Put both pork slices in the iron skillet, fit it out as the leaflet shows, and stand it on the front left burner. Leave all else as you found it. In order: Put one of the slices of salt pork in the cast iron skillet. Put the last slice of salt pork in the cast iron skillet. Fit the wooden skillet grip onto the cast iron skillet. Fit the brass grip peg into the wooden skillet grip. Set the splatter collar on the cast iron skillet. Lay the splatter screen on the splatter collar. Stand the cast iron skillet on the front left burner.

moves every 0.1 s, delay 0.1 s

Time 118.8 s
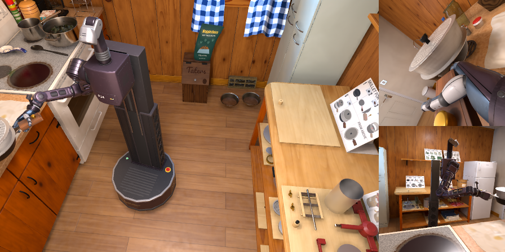C550 R281762469535511407409526469067t523495604i512576589m502573594r490542600l479538583e340769554

Rl498496499 B478479425
Rl497496499 B478480428
Rl497496499 B480481432
Rl497496499 B481482434
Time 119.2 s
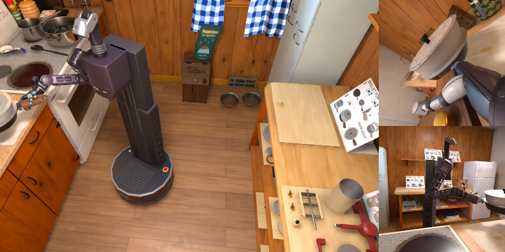C550 R267762508514511402404526489067t523495604i512576589m502573594r490542600l479538583e344769579

Rl497496499 B482482436
Rl497496499 B482483440
Rl498496499 B483484444
Rl498496499 B484485447
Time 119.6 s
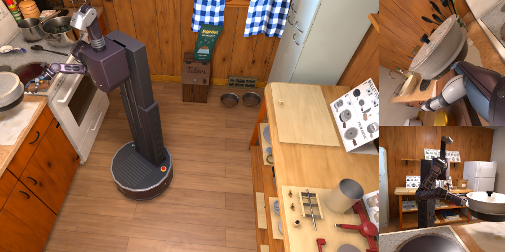C550 R263762542496511401404526506067t523495604i512576589m502573594r490542600l479538583e351769598

Rl498496498 B486486450
Rl497496498 B487487454
Rl497496499 B488488458
Rl497496499 B489488462
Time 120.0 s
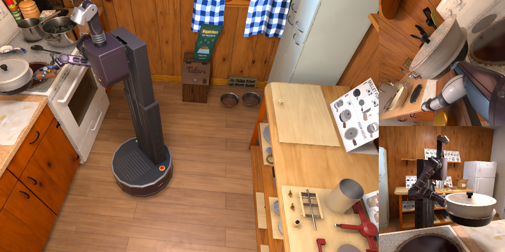C550 R264762569482511402406526520067t523495604i512576589m502573594r490542600l479538583e359769613

Rl497496499 B490490466
Rl498496498 B491491469
Rl498496499 B492492473
Rl498496499 B494493477
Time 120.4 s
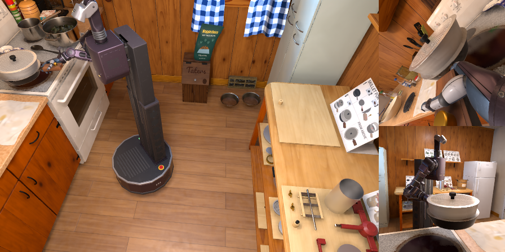C550 R266762588473510404408527529067t523495604i512576589m502573594r490542600l479538583e366769622

Rl497496499 B495495481
Rl497496499 B496496485
Rl497496499 B497497490
Rl497496498 B499498494
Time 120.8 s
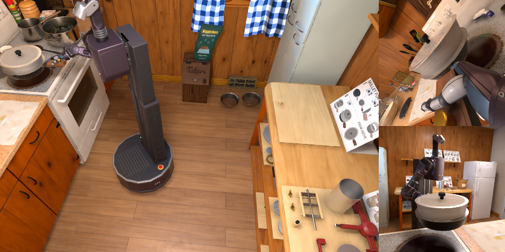C550 R269762597468510406410527533067t523495604i512576589m502573594r490542600l479538583e370769627

Rl498496498
Rl498496498
Rl497496499
Rl497496499
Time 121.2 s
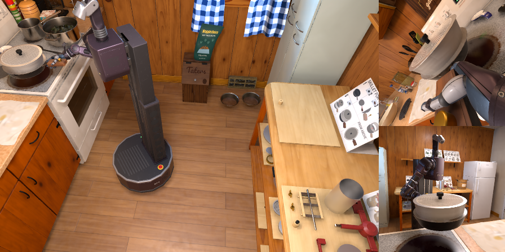C550 R269762598468510406410527534067t523495604i512576589m502573594r490542600l479538583e371769628

Rl497496499
Rl497496499
Rl498496499
Rl498496499
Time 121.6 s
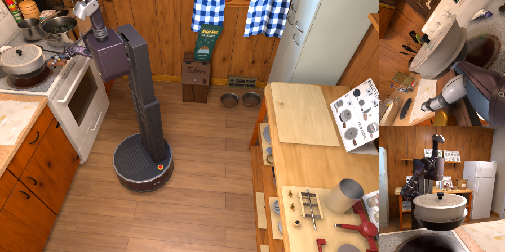C550 R269762598468509406410527533067t523495604i512576589m502573594r490542600l479538583e371769628

Rl498496499
Rl497496499
R504497499500500501500l497496499
R505493498499500505500l497496498
R505486497496501516500t486502499l497496498
R503476496496502524500l497496498
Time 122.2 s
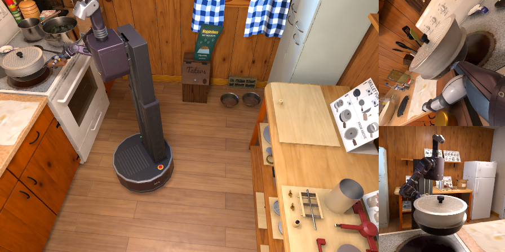C550 R269764598470513406413536533067t524496604i511577590m502573594r490542600l479538583e370768631

R503476495l497496499
Rl498496499
Rl498496499
Rl498496499
